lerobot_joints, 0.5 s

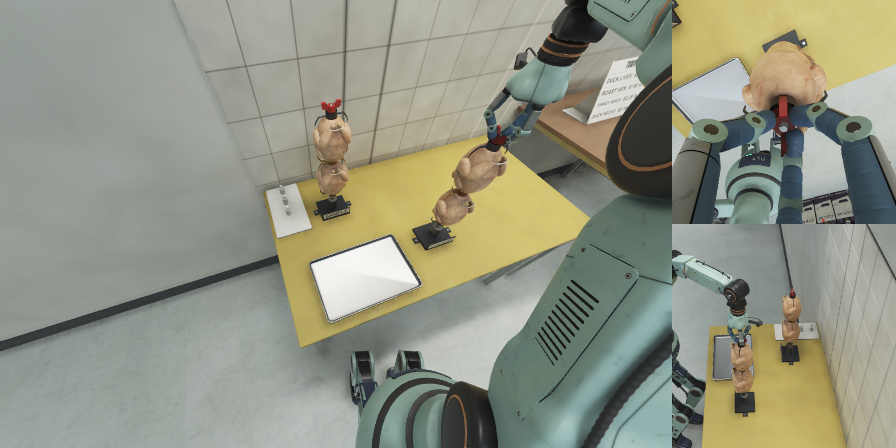R joints 19 18 66 3 87 104, 495 -165 445, 0 0 -100, -56 -83 0, 14, tips 0 -16 146, 17 4 145, -2 11 143. Torso joints 239. Base. Head 0 56. Camera 46 209 755, 56 0 -83, 0 -100 0
{"j1.pos": 19.5, "j2.pos": 18.5, "j3.pos": 65.5, "j4.pos": 3.1, "j5.pos": 87.2, "j6.pos": 104.4, "grip.pos": 10, "thumb_x.pos": 0.0, "thumb_y.pos": -16.2, "thumb_z.pos": 146.1, "index_x.pos": 16.8, "index_y.pos": 3.9, "index_z.pos": 145.4, "middle_x.pos": -1.5, "middle_y.pos": 11.4, "middle_z.pos": 143.4, "t1.pos": 239.0, "forward.pos": 0.0, "left.pos": 0.0, "turn_left.pos": 0.0, "pan.pos": 0.0, "tilt.pos": 56.0}

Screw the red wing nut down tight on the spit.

{"j1.pos": 19.2, "j2.pos": 18.3, "j3.pos": 65.8, "j4.pos": 2.6, "j5.pos": 87.2, "j6.pos": 106.3, "grip.pos": 5, "thumb_x.pos": 0.0, "thumb_y.pos": -17.3, "thumb_z.pos": 146.1, "index_x.pos": 18.1, "index_y.pos": 4.6, "index_z.pos": 145.4, "middle_x.pos": -2.0, "middle_y.pos": 12.4, "middle_z.pos": 143.1, "t1.pos": 239.0, "forward.pos": 0.0, "left.pos": 0.0, "turn_left.pos": 0.0, "pan.pos": 0.0, "tilt.pos": 55.9}
